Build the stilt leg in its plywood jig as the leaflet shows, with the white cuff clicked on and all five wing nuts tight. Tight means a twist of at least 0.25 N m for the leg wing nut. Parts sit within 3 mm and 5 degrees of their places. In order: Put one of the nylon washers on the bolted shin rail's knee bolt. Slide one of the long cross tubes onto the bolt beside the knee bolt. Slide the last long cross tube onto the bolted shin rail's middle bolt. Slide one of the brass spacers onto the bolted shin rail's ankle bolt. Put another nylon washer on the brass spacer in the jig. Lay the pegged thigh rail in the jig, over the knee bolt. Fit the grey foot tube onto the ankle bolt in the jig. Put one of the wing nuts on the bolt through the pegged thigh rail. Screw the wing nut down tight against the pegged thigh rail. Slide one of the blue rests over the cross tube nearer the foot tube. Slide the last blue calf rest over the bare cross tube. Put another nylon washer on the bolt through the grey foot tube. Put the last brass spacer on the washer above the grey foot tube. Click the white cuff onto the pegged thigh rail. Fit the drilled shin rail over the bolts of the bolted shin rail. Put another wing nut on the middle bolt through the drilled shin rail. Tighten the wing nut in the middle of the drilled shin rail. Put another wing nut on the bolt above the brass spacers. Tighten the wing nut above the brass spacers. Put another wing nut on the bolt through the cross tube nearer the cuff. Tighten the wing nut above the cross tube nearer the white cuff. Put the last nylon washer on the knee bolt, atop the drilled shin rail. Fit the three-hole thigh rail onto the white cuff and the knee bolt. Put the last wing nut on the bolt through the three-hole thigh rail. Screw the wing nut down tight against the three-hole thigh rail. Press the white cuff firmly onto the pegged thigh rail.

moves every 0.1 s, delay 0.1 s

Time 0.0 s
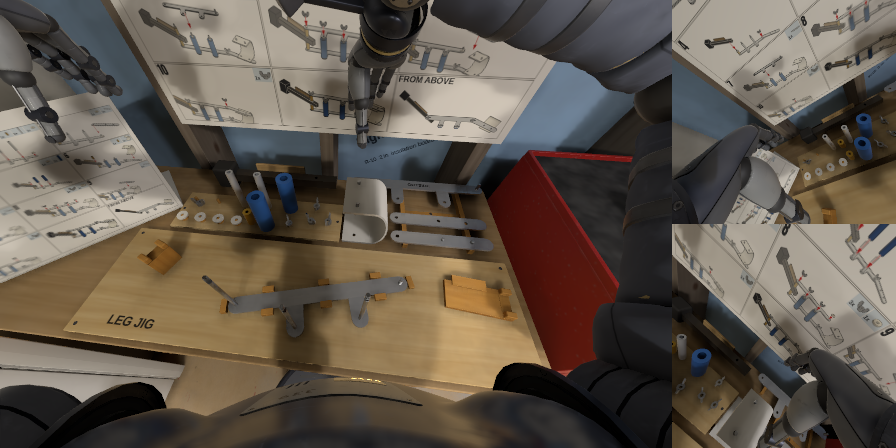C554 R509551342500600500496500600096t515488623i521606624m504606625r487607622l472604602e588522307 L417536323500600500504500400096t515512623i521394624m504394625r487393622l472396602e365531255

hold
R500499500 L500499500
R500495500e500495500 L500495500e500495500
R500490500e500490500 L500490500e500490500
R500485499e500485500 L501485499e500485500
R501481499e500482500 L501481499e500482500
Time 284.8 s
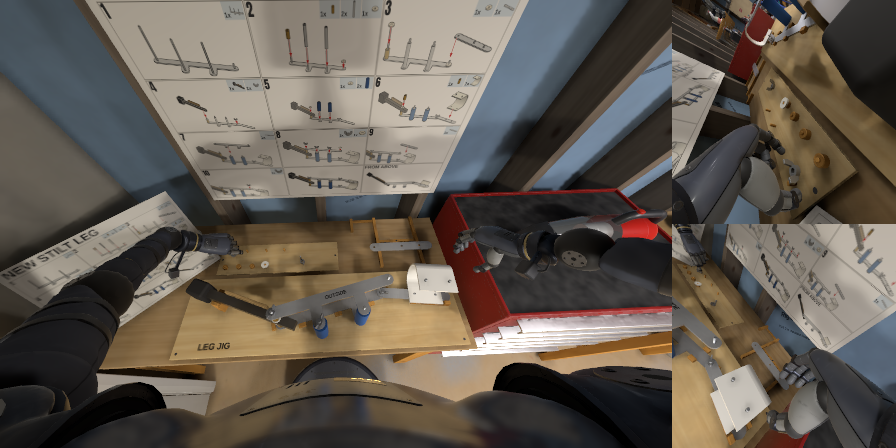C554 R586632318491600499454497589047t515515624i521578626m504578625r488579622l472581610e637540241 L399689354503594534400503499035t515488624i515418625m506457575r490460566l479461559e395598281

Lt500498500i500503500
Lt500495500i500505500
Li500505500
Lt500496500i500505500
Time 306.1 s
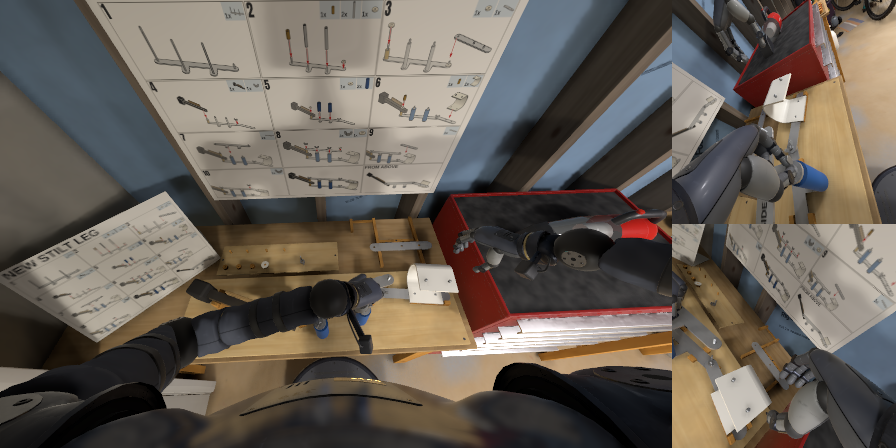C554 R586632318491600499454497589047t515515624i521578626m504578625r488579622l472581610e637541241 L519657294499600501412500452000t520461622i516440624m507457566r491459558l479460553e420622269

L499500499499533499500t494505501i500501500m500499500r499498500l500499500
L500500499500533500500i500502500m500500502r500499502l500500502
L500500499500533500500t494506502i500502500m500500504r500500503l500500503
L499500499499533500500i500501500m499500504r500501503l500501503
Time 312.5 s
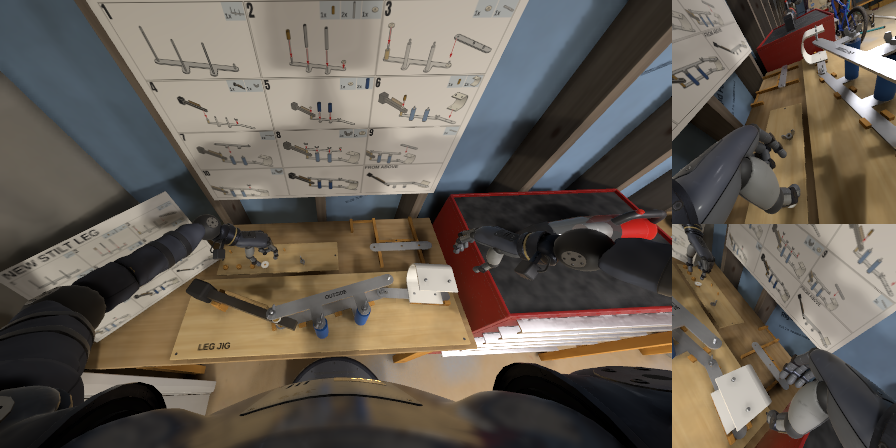C554 R586632318491600499454497589047t515515624i521578626m504578625r488579622l472581610e637541241 L438676340514597480411503455027t515482624i515424625m506456575r490460566l478460559e387597274

L489518505499491500500
L496510503500495500500
L500503501
hold
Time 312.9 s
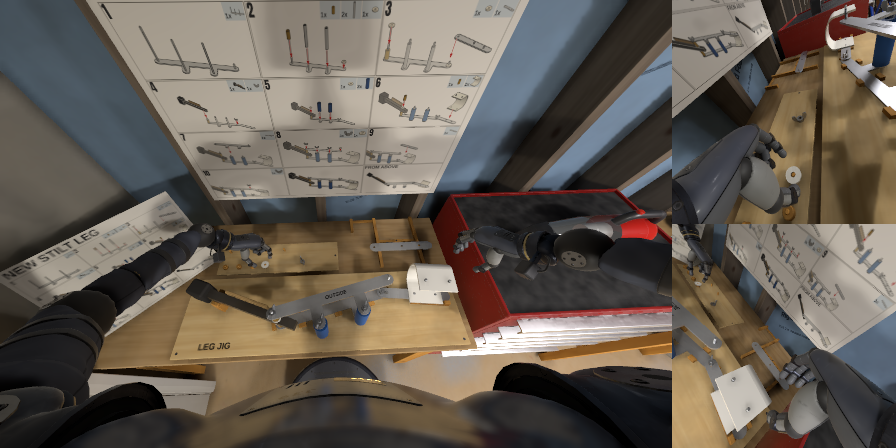C554 R586632318491600499454497589047t515515624i521578626m504578625r488579622l472581610e637541241 L432683343518597481418504443027t515482624i515424625m506456575r490460566l478460559e390601273

hold
L500508500500500501500
L500516500500499501500
L501518500
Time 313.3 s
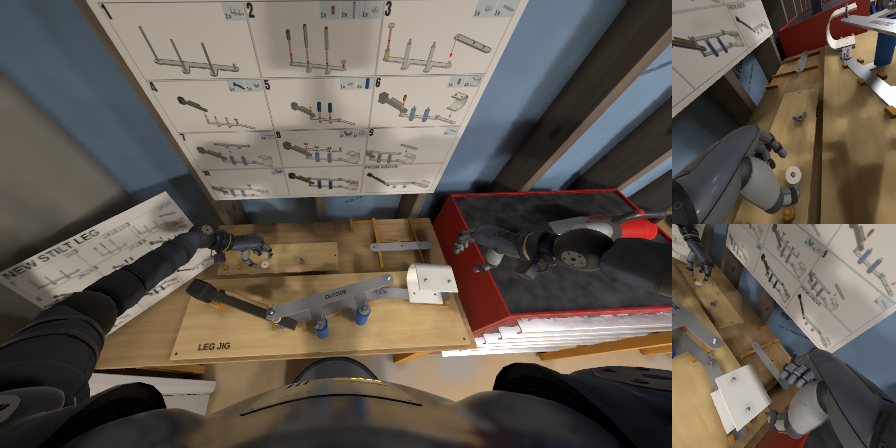C554 R586632318491600499454497589047t515515624i521578626m504578625r488579622l472581610e637541241 L432685343517597482418504442027t515482624i515424625m506456575r490460566l478460559e390601273

L501515500
hold
L500502499
L499500500
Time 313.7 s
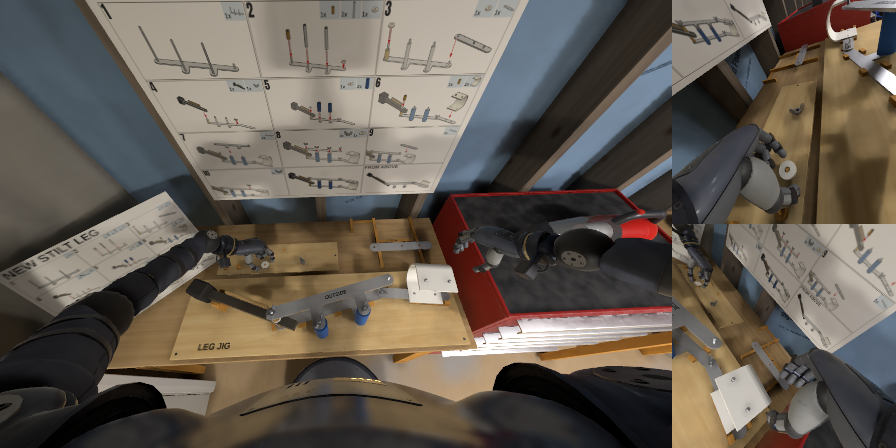C554 R586632318491600499454497589047t515515624i521578626m504578625r488579622l472581610e637541241 L433691343517597482419503442027t515482624i515424625m506456575r490460566l478460559e394604274

hold
Lt500497501i500504500
L500500500t500496501i500505500
Lt500496500i500505500
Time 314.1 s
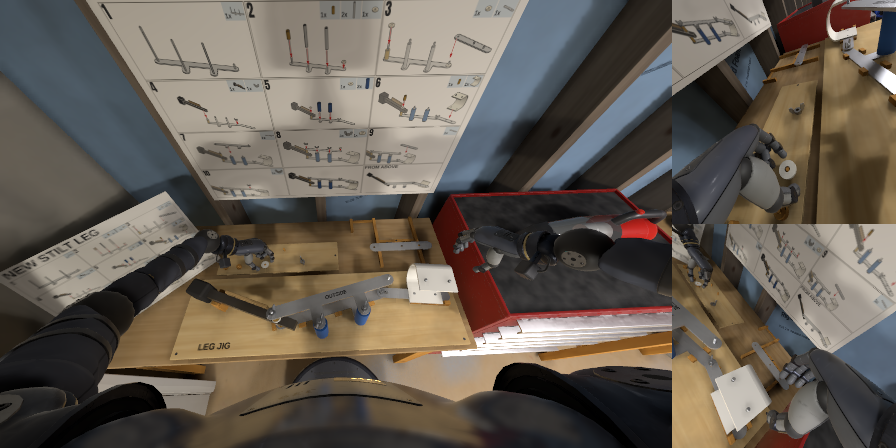C554 R586632318491600499454497589047t515515624i521578626m504578625r488579622l472581610e637541241 L433691343517597482419503442024t515481625i515426626m506456575r490460566l478460559e394604274

Lt500495500i500505500
Lt500495500i500505500
Lt500495500i500505500
Lt500495500i500506500
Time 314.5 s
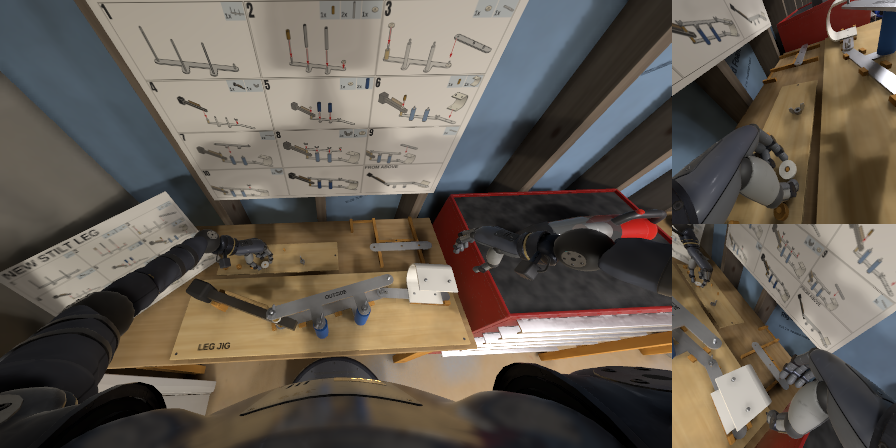C554 R586632318491600499454497589047t515515624i521578626m504578625r488579622l472581610e637541241 L433691343517597482419503442015t515475625i515433626m506456575r490460566l478460559e394604274

Lt500495500i500506500
Lt500498499i500503499
Lt500493498i501506498m500500498r500500499l501500499
Lt501489497i502510497m500500497r500500497l501500497
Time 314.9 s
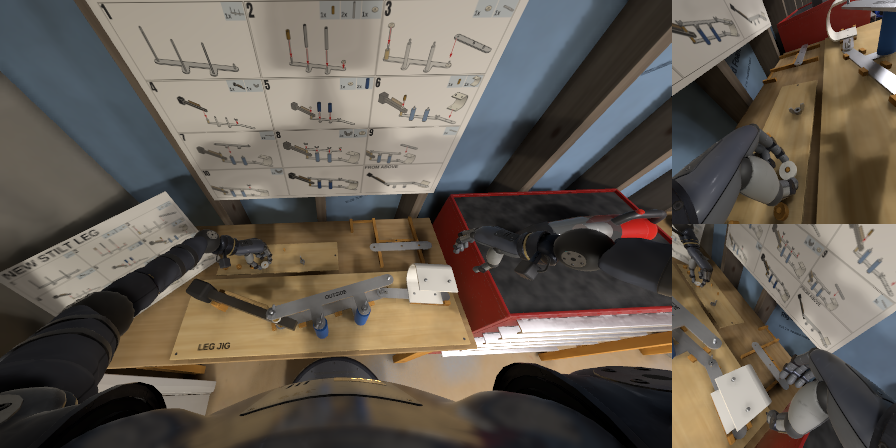C554 R586632318491600499454497589047t515515624i521578626m504578625r488579622l472581610e637541241 L433691343517597482419503442013t515473625i515435626m506456575r490460566l478460559e394604274

Lt501488497i502511497m500500497
L500498500t500488497i501512497m500500497r500500497e497496502
L502490500500499500500m500500497r500500497l500500498
L505481500500498500500m500500497l500500498
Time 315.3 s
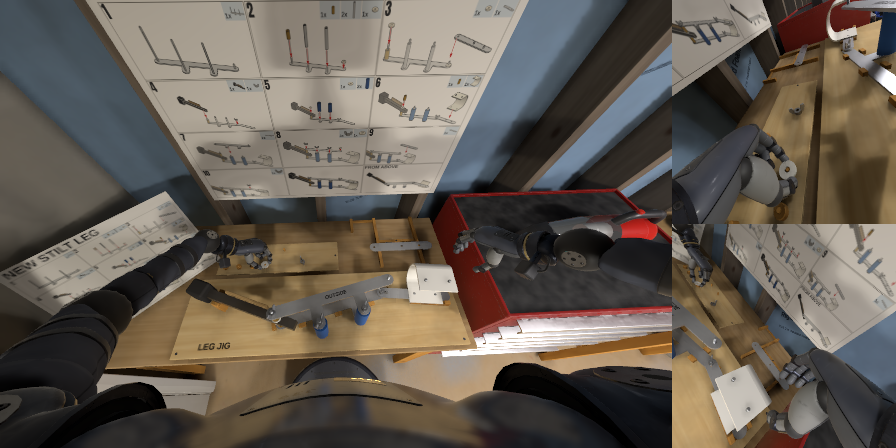C554 R586632318491600499454497589047t515515624i521578626m504578625r488579622l472581610e637541241 L433690343517597482419503442011t515472624i515436626m507456571r490460562l479460556e394604274

L518475500500495500500t501488497m500500497r500500497l500499498
L531473499500493500500
L542476498500491500500m500500497r500499497l500499498
L547479498500489500500
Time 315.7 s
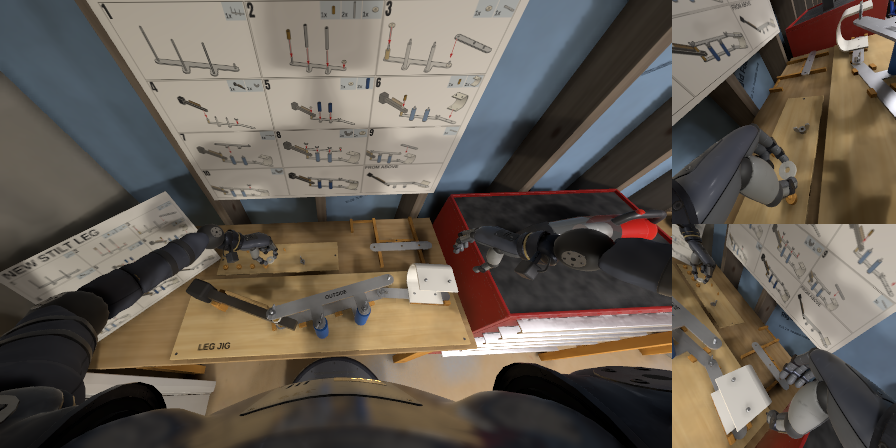C554 R586632318491600499454497589047t515515624i521578626m504578625r488579622l472581610e637541241 L442680343518597484424503435011t515472624i515436626m507456567r490460559l479459554e388599272

L550481499500488499500m500500497l500499498
L550484498500488499500m500500497r499499499
L551485496499487500500
L551485495499486500500
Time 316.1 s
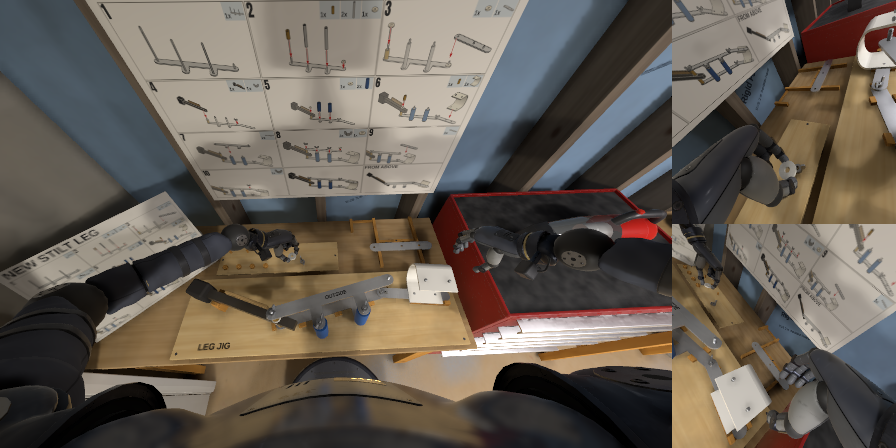C554 R586632318491600499454497589047t515515624i521578626m504578625r488579622l472581610e637541241 L464672342521597487436503423011t515472624i515436626m507456563r490459557l478458552e388597275

L551485493500486500500i502512496m500499499r500498499l500500499
L550486491501486500500
L549485489501485500500
L549485487500485500500e535527498
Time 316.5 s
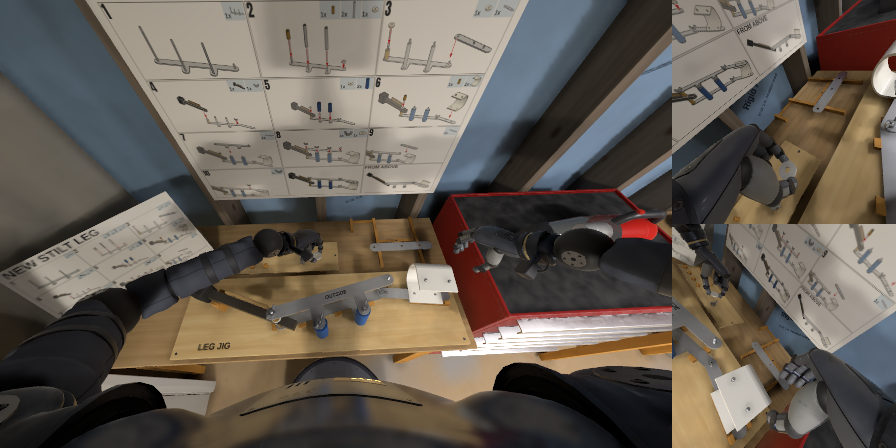C554 R586632318491600499454497589047t515515624i521578626m504578625r488579622l472581610e637541241 L486665338523597491453503412011t515472624i515436625m507455562r490457556l478458551e397605276

L548485485500486500500e538525499
L547485483500486500500e541524497
L546485480500486500500e545522496
L546486477501487501500e547519496
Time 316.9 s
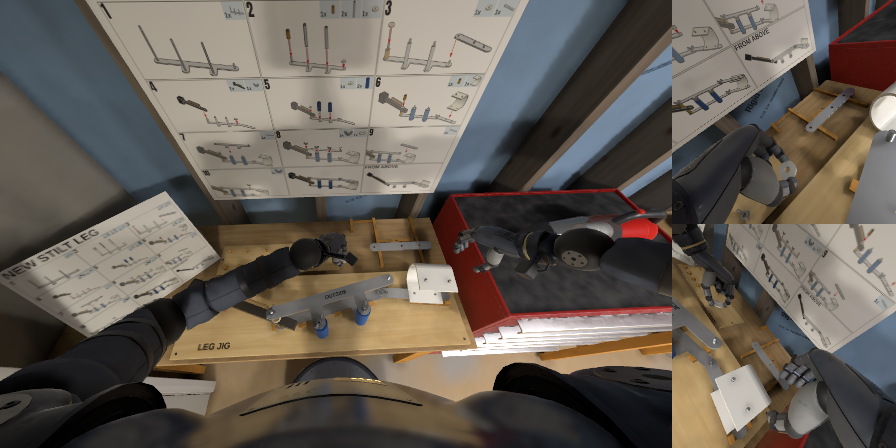C554 R586632318491600499454497589047t515515624i521578626m504578625r488579622l472581610e637540241 L507659332525597496474503404012t515472624i515436625m507455562r490457556l478458551e413616274

L546487476501488501500
L546487476500489500500
L543490478500490500500
L538493480500492500500
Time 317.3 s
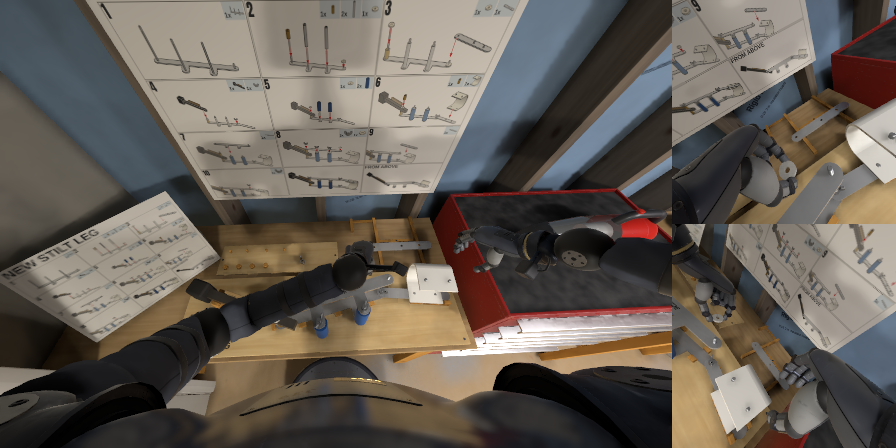C554 R586632318491600499454497589047t515515624i521578626m504578625r488579622l472581610e637540241 L527653322525597501491503400012t515472624i515436625m507455562r490457556l478458551e434623272

L529498485500494500500e531501497
L520502489500496501500e519497504
L509503495e508497505
L502501499
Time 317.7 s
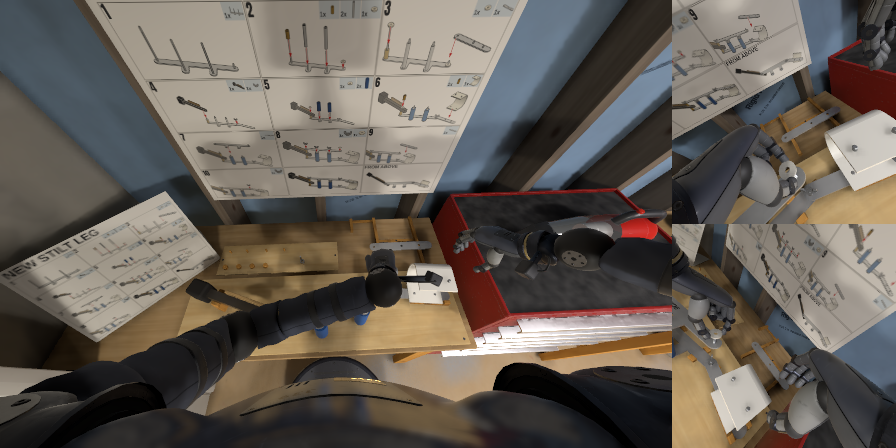C554 R586632318491600499454497589047t515515624i521578626m504578625r488579622l472581610e636540241 L538652316524597503500503400012t515472624i515436625m507455562r490457556l478458551e448624271

hold
hold
L500500500500500499500
L500502500500500498500
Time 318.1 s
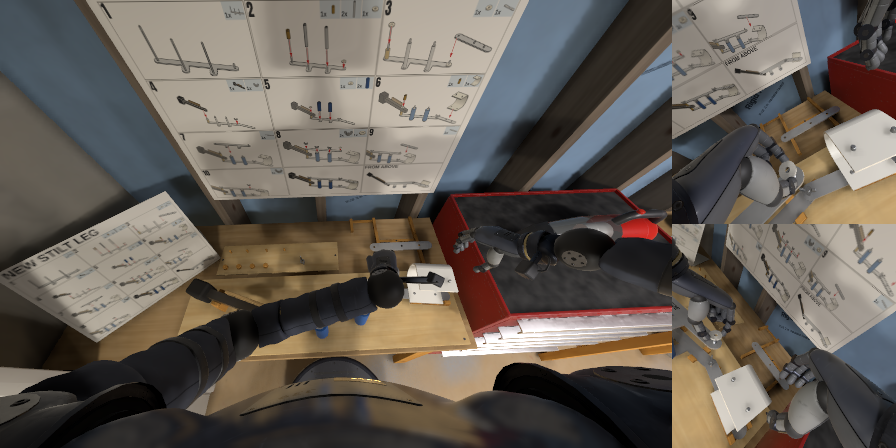C554 R586632318491600499454497589047t515515624i521578626m504578625r488579622l472581610e637540241 L538652316524597503499503400012t515472624i515436625m507455562r490457556l478458551e449624271

L499504500499500498500
L499505500
L500505500
L500505500
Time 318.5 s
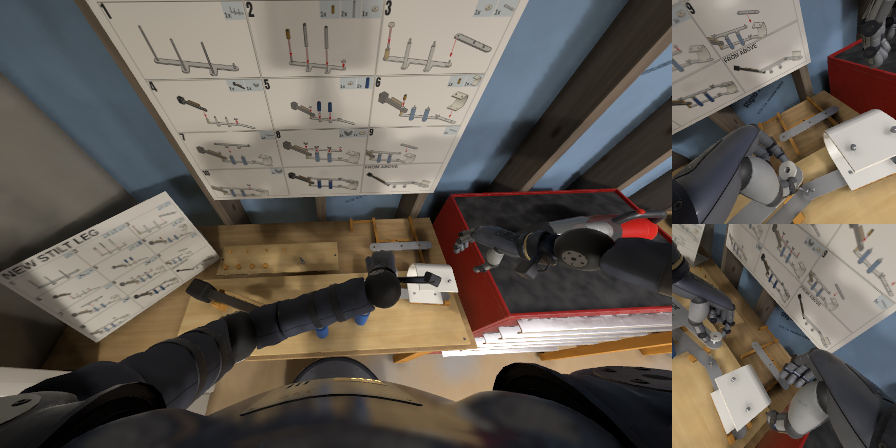C554 R586632318491600499454497589047t515515624i521578626m504578625r488579622l472581610e637540241 L538654316526597502500502400012t515472624i515436625m507455562r490457556l478458551e448624270

L500505500
L500505500
L500504500
L499504500
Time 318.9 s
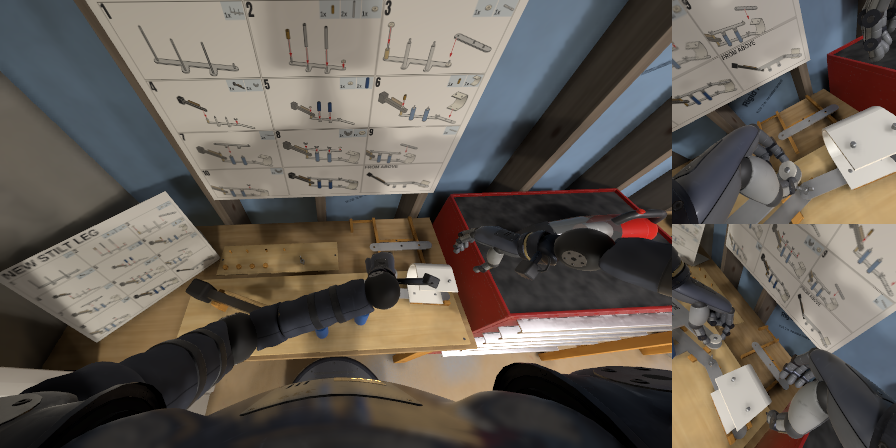C554 R586632318491600499454497589047t515515624i521578626m504578625r488579622l472581610e637540241 L538656316526597502500502400012t515472624i515436625m507455562r490457556l478458551e448625270

L499505500
L500505500
L500504499
L500502499
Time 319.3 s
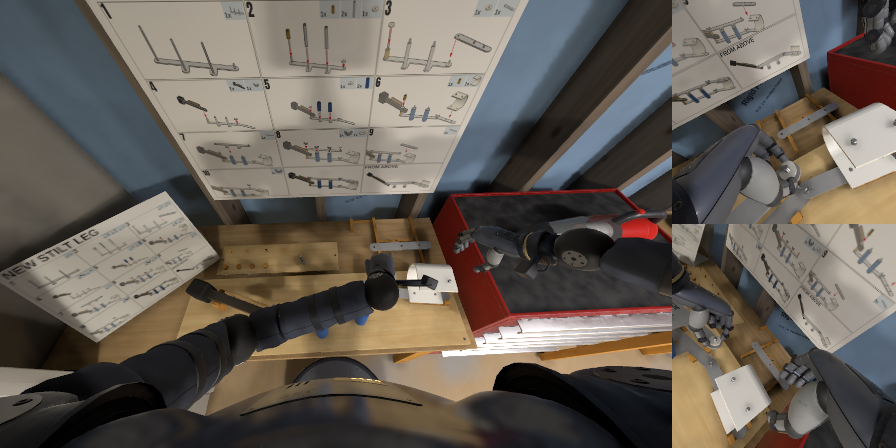C554 R586632318491600499454497589047t515515624i521578626m504578625r488579622l472581610e637540241 L538658316526597502500502400012t515472624i515436625m507455562r490457556l478458551e448625269

hold
hold
R496505507500501500500t500503500i500498500m500499500r500498500l500498500 Lt501494499i501506499
R492511515500503500500t500508499i500495499m500498499 Lt499500500i500501500
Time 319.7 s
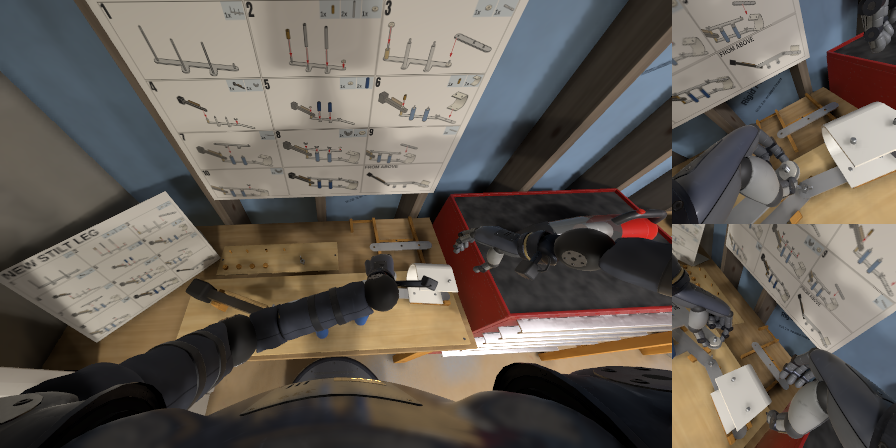C554 R586632318491600499454497589047t515515624i521578626m504578625r488579622l472581610e637540241 L538659316526597502500502400012t515472624i515436625m507455562r490457556l478458551e448625269

R488519522500505500500t500503500i500498500m500499500 Lt500502500i500499500
R487526527500506500500t500498500i500501500 L499499501t500503500i500498500
R484532530500508500500 L494493501500501500500t500504500i500497500
R483535531501509500500 L486486501500503500500t500507500i500492500m500501503r500501502l500501501
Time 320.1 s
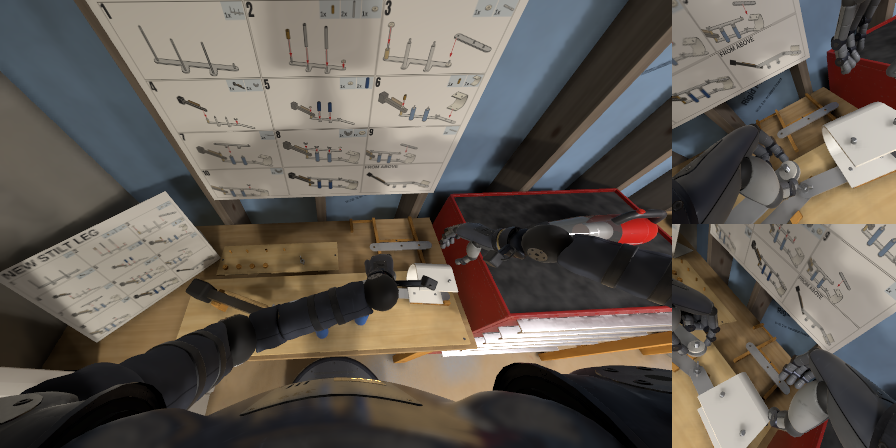C554 R580642328490600499461497592043t515518624i521576625m504577625r488577622l472579610e636557246 L538658316526597502499502400016t515475624i515434626m507455562r490457556l478458551e447625269

R482536532501510499500 L471484501500505500500i500492500m500501506r500500504l501503503e469497506
R482536532501510499500 L459485502500506500500m499500507r500501503l501502505e456495505
R482536532501510500500 L451486503500508500500t500502500m499500506r500502506e447492503
R483536532501510500500 L448486503500510500500m500500505l500500502e442488501
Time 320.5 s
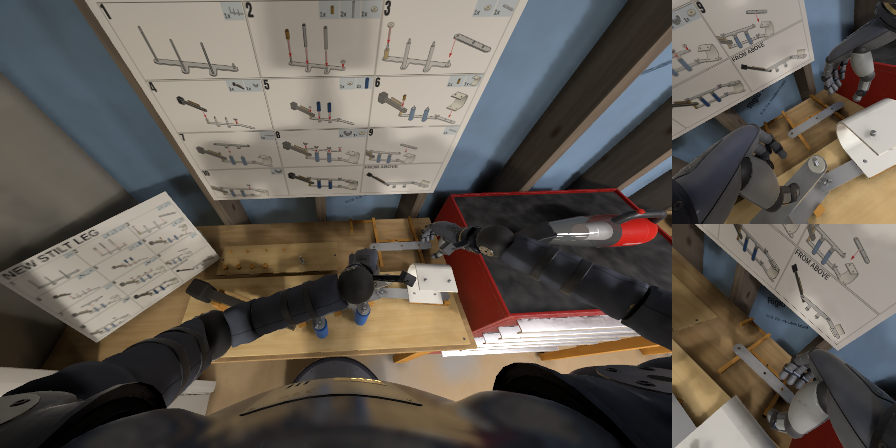C554 R573658342490600500475497597045t515517624i521577625m504577625r488577622l472579610e629582255 L524652316526597501492503400025t515481624i515425626m506456569r490458560l479461555e435624271

R483537531501510499500 L447487502500511500500m500500502r500499503l500499503e440483499
R484537530500510499500 L448487502500511500500m500500502r500500502e440478497
R485534528500508500500 L447488503500511500500m500500502r500500502l500500502e440473495
R487531524501507500500 L447488503499512500500l500500501e441467493
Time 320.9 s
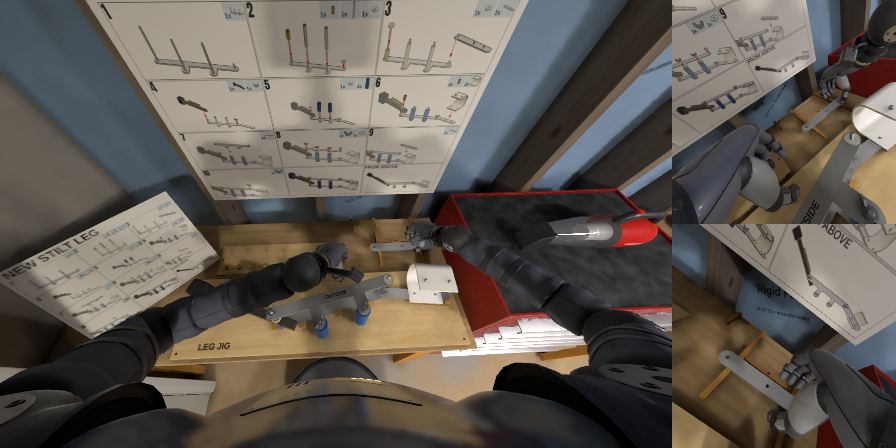C554 R566674355490600501489498599045t515517624i521577625m504577625r488577622l472579610e615601264 L501646317526597497476504403026t515482624i515425626m506456572r490459564l478460558e410617270

R491525518501505499500 L447488503499512500500e444462490
R495519511501503499500 L448487503500512500500l501500501
R498510505 L448487502500512500500
L448488502499512500500
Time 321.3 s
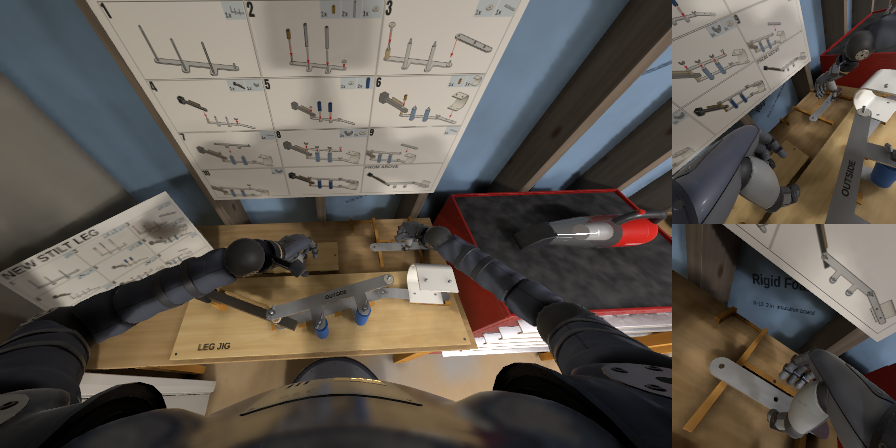C554 R562683362491600502495497600045t515517624i521577625m504577625r488577622l472579610e604609269 L479641319525597492459503409026t515482625i515425626m506456574r490459565l479460559e386601266

L448488502499512499500l500501501
L447488503500512499500
L447488503500511500500
L448489502499510500500
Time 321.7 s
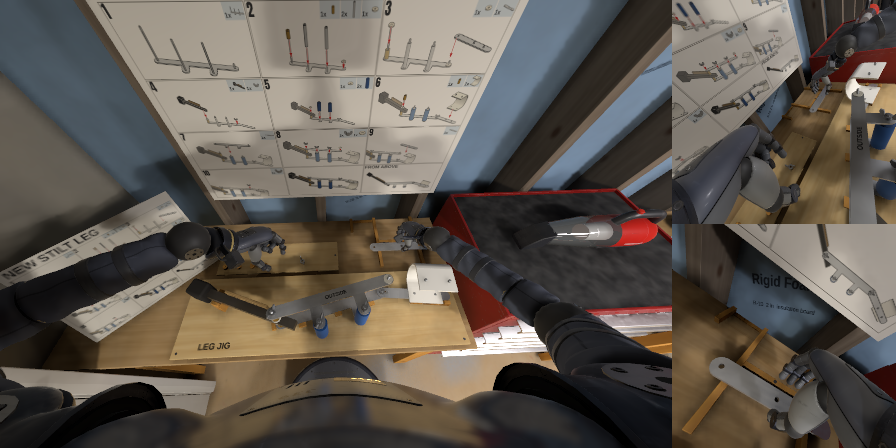C554 R562684362491600503495497600045t515517624i521577625m504577625r488577622l472579610e603609270 L455635320523597488443504418026t515482625i515425626m506456574r490459566l479461560e369581257

L451490502499509500500
L456492502500507500500
L467497501500506500500
L477501501500504500500
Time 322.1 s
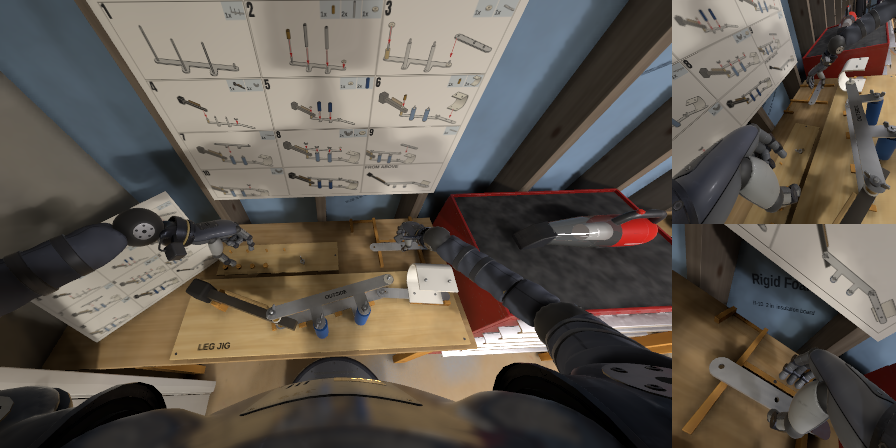C554 R562684362491600503495497600045t515517624i521577625m504577625r488577622l472579610e604609270 L435631321521597485434503425026t515482625i515425626m506456574r490459566l479461560e363568249

L488501501
hold
hold
hold
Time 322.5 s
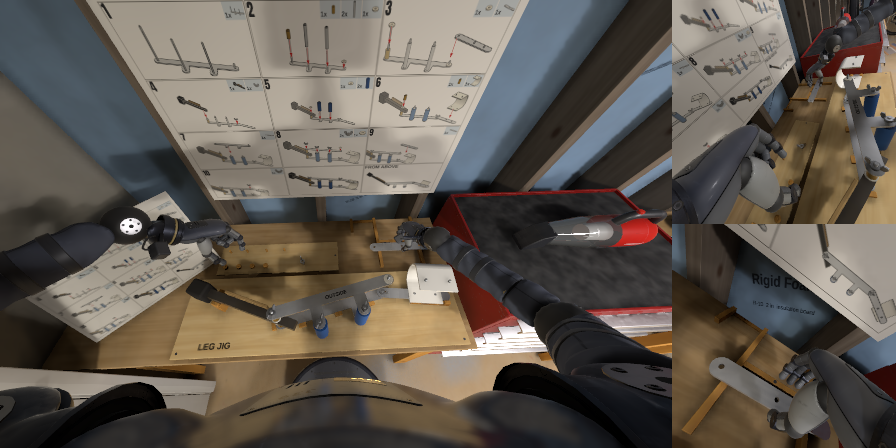C554 R562684362491600503495497600045t515517624i521577625m504577625r488577622l472579610e604609269 L430632321521597485432503427026t515482625i515425626m506456574r490459566l479461560e362567246

hold
R500508500
R500516500
R500518500
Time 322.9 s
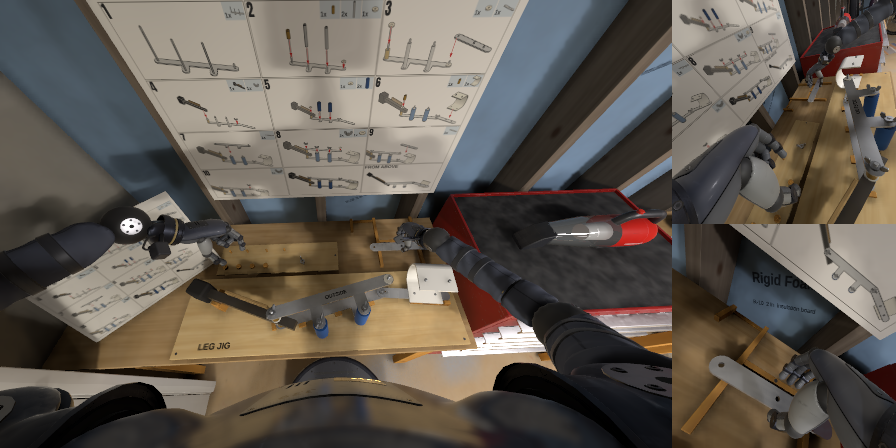C554 R562686363491600503496497600045t515517624i521577625m504577625r488577622l472579610e603610270 L430632321521597485432503427026t515482625i515425626m506456574r490459566l479461560e362567247

R501515500
R500509500
hold
R500500500500501500500
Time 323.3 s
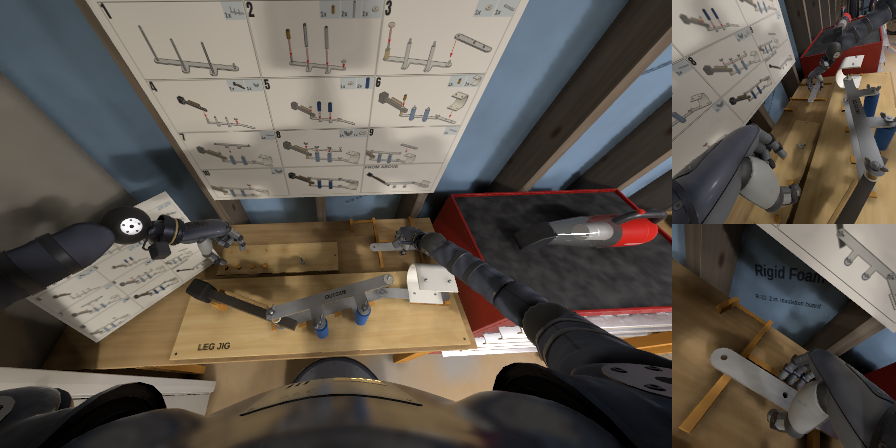C554 R562691363491600503495497600045t515517624i521577625m504577625r488577622l472579610e600612270 L430632321521597485432503427026t515482625i515425626m506456574r490459566l479461560e362567247

hold
hold
Rt500504500i500496500m500496500r500495499l500497500
Rt500505500i500495500m500495500r500494499
Ri500495500m500495500r500495500l500496500
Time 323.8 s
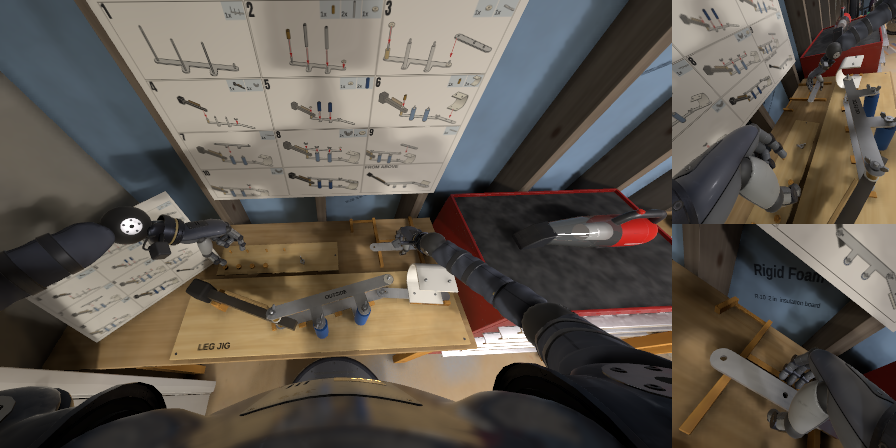C554 R562691363491600503496497600043t515517624i521576625m504576625r488576622l472579610e600612270 L430632321521597485432503427026t515482625i515425626m506456574r490459566l479461560e362567247

Rt500504500i500495500m500495500r500496500l500496500
Rt500503500i500495500m500495500r500495500l500496500
Rt500503500i500495500m500495500r500495500l500496500
Rt500499500i500499500m501500500r500495500l500495500
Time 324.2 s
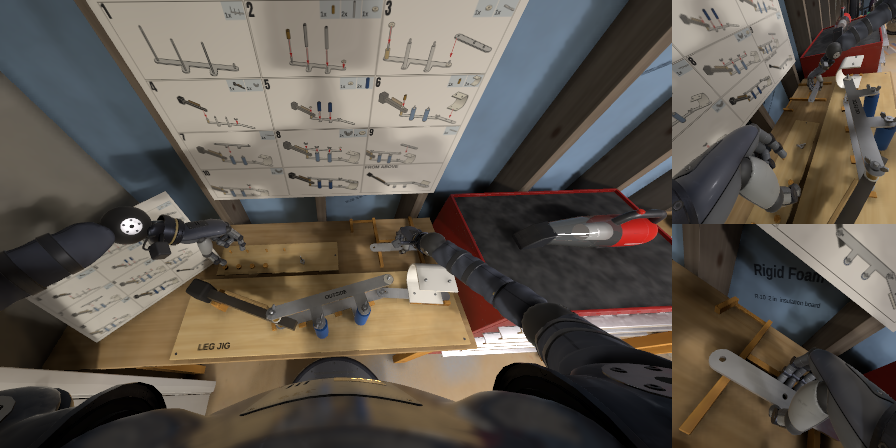C554 R562691363491600503496497600032t515522624i521569626m504569625r488569621l472573610e600612270 L430632321521597485432503427026t515482625i515425626m506456574r490459566l479461560e362567247

Rt500508499i500497499m500499500r500499500l500493500
Rt501517496i500493498m500497499r500498499
Rt502522494i499489497m500495498r500496499
Rt501520495r500496499
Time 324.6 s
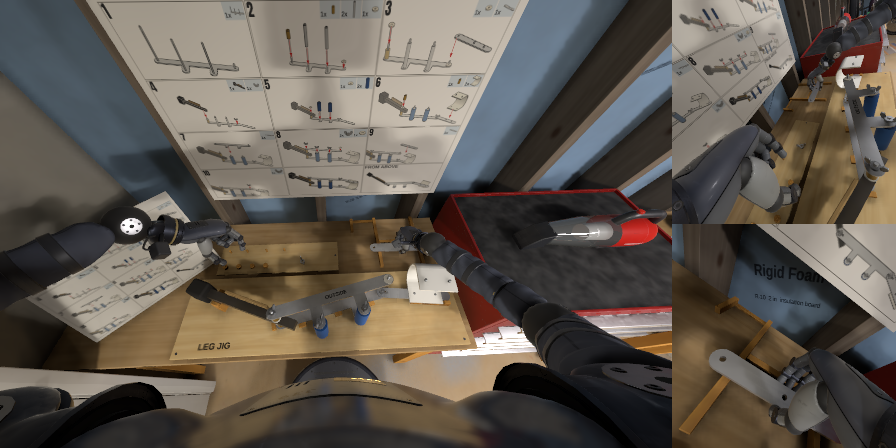C554 R562691363491600503496497600030t515523624i521568625m504568625r488568622l472566610e600612270 L430632321521597485432503427026t515482625i515425626m506456574r490459566l479461560e362567247

Rt501520495i499487497m500493498l501498500
Rr500496499
hold
hold
Rt500521494l500501500
Ri500491497m501495498
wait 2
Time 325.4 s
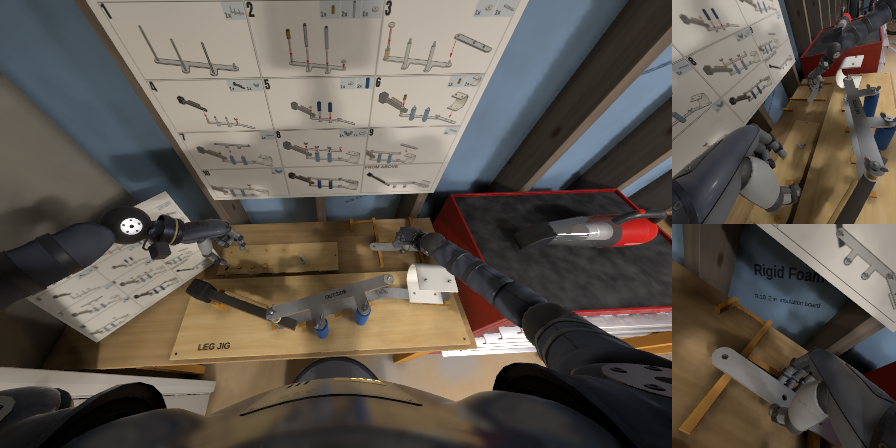C554 R562691363491600503496497600028t516524624i520567625m504567625r487566622l473564610e600612270 L430632321521597485432503427026t515482625i515425626m506456574r490459566l479461560e362567247

Ri500490498m500494498
hold
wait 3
R500489498
R500477496
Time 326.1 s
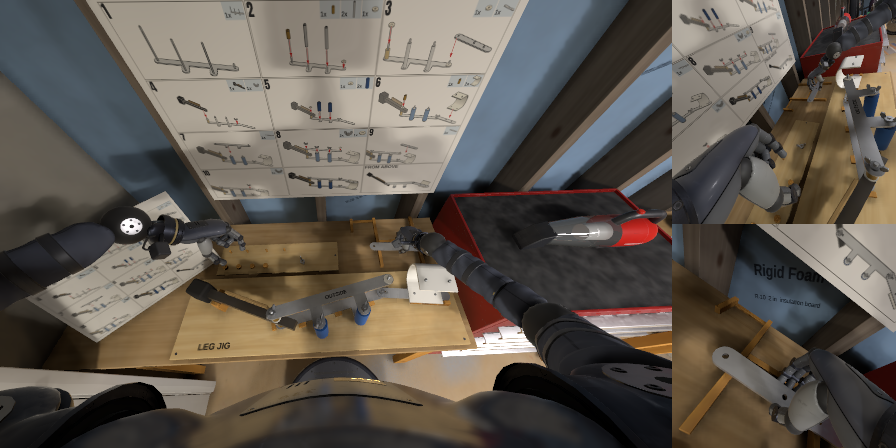C554 R562691363491600503496497600028t516524624i521568626m504567625r487567622l473565610e600612270 L430632321521597485432503427026t515482625i515425626m506456574r490459566l479461560e362567247

R501465493
R501457489
R501451486500501500500e526481491
R500449483e526478491
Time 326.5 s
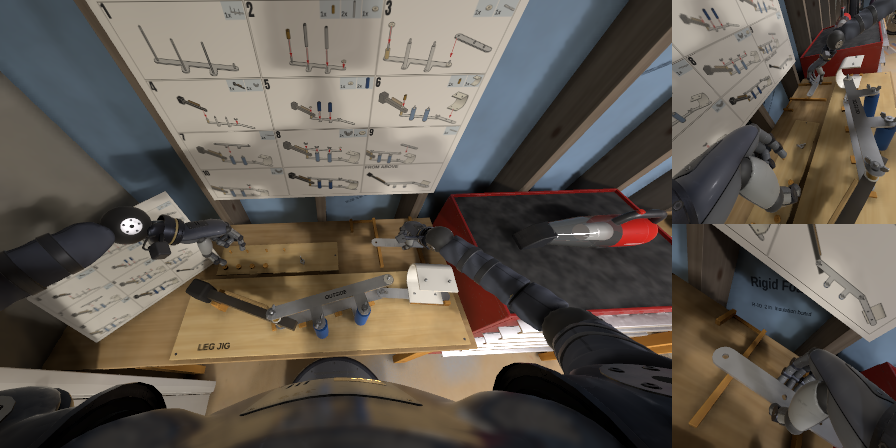C554 R563677360491600503496497600028t516524624i521568626m504567625r487567622l473565610e607608266 L430632321521597485432503427026t515482625i515425626m506456574r490459566l479461560e362567246

R500451477
R501455471499501500500
R501462464
R501470456500501501500 L500500499
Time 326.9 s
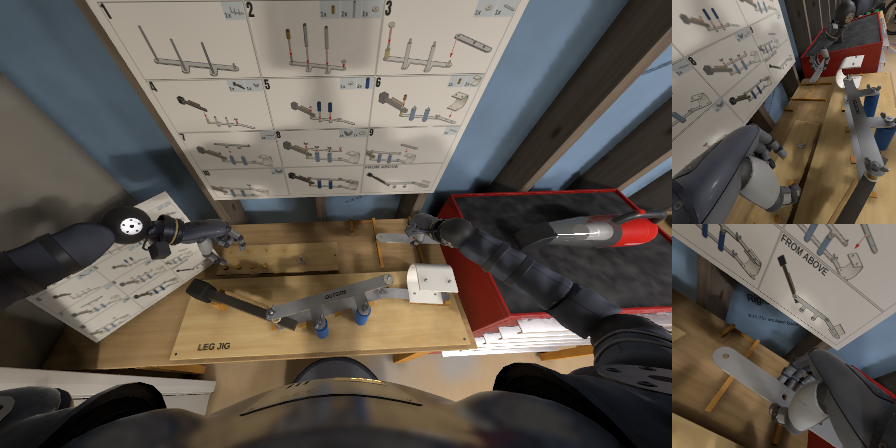C554 R563657350492600503498496600028t516524624i521568626m504567625r487567622l473565610e618599261 L430632321521597485432503427026t515482625i515425626m506456574r490459566l479461560e362567246

R502482450500501501500
R502492447499501500500
R501500450499501500500
R501505455
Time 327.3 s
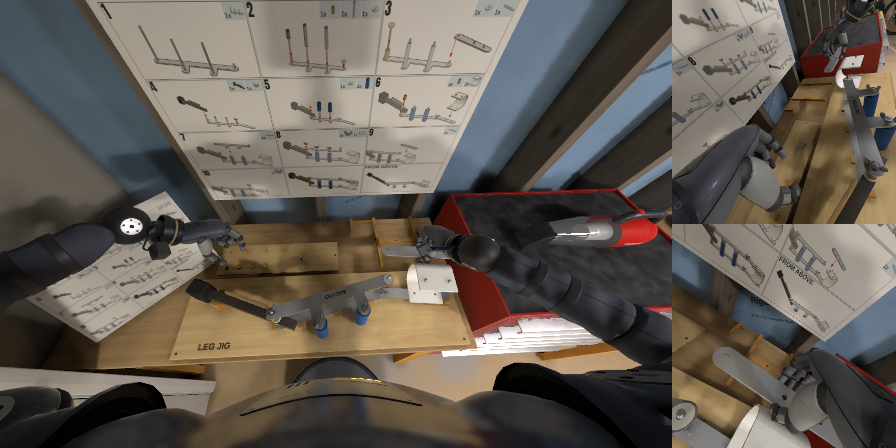C554 R564648330491600504500496600028t516524624i521568626m504567625r487567622l473565610e628588249 L430632321521597485432503427026t515482625i515425626m506456574r490459566l479461560e362567247

R501508467
R501509479e504491493
R500507490e502496498
hold
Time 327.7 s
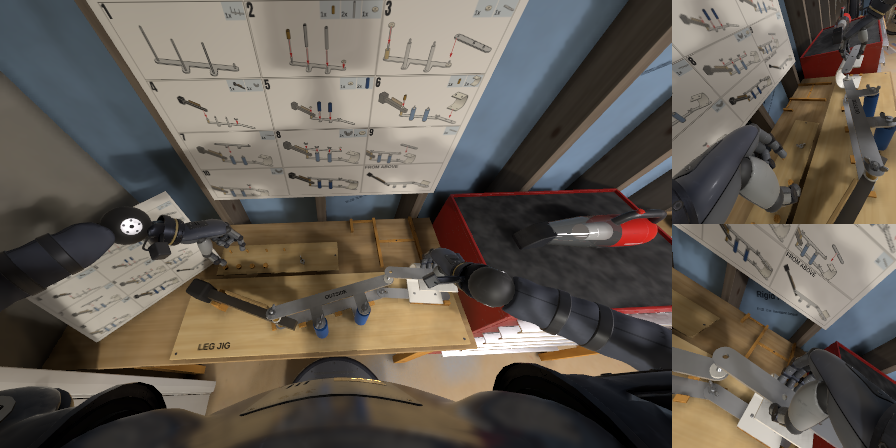C554 R564651315491600504501496600028t516524624i521568626m504567625r487567622l473565610e632581242 L430632321521597485432503427026t515482625i515425626m506456574r490459566l479461560e362567247

R500500500
hold
hold
R500502500
R500504501
